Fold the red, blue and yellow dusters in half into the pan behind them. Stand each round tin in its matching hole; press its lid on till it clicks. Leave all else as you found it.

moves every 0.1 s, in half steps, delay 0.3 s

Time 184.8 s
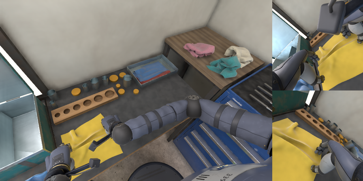C553 R479662306496600499448499585043t514513625i524570626m507571625r490540566l479539560e570613316 L447650271492600502551506414055t515488624i523418626m506418625r490460566l478460560e433561186

R496508511t502526494i499491498m500492498r500500497l501500497
R496502507t500509498r500500497
R499502506t500499501i500498501m500498501r500500497l501501498
Rt500496502m500500502r500500497l500500498
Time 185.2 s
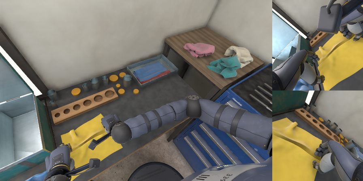C553 R479663307497600499448499585007t516538620i523558623m506563622r490540563l479539557e570613316 L447650271492600502551506414055t515488624i523418626m506418625r490460566l478460560e433561186

R499504502t500494502i501500501l500500498
Rt500495502i501500501r500501497l500500498
Rt499495502r499501499l500501499
Rt499495502i501502501m501502502r499502500l500501500
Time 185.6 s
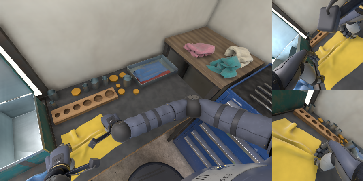C553 R478663308496600499448499585005t516538621i522556623m506560623r491540560l479539554e570612316 L447650271492600502551506414055t515488624i523418626m506418625r490460566l478460560e433561186

Rt499495502r500501502l500501502
Ri500502501r500500503l500500503
Rr500499503
Rt499497501i500500501m500501501r500499503l500499503
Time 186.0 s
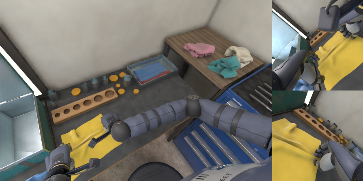C553 R478663308496600500448498586006t516536622i523556624m506559623r490541558l479540553e569612316 L447650271492600502551506414055t515488624i523418626m506418625r490460566l478460560e433561186

Rt500503500i500497500m500498500r500500501l501499501
Rt501510497i499494498m499495498r500501499l501500499
Rt501514495i499492497m499493497r500500497l501501498
Rt501514495i499492497m500493498r500500497l500501498
